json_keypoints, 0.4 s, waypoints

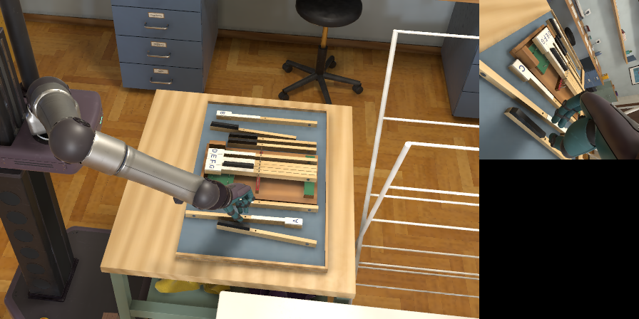R 591 -108 90, 40 -4 -92, 14 99 2, 15, tips 15 32 124, 24 62 125, 7 62 126, -10 39 65, -21 39 59. Base. Camera 685 -1218 1456, -6 69 -72, 99 11 2
{"arm": {"points": [543.5, -102.9, 200.1, 588.5, -124.9, 89.6, 593.5, -90.2, 90.3], "thumb": [15.1, 31.8, 124.3], "index": [23.6, 61.6, 125.3], "middle": [6.5, 61.9, 125.7], "ring": [-10.1, 39.2, 64.6], "little": [-21.4, 38.6, 59.1]}, "base": [0.0, 0.0, 0.000]}

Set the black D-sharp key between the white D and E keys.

{"arm": {"points": [563.1, -106.9, 198.7, 592.4, -124.9, 82.4, 592.0, -89.6, 82.2], "thumb": [14.5, 32.2, 124.5], "index": [23.6, 61.7, 125.3], "middle": [6.5, 62.7, 125.6], "ring": [-10.1, 40.1, 65.0], "little": [-21.0, 38.6, 59.4]}}
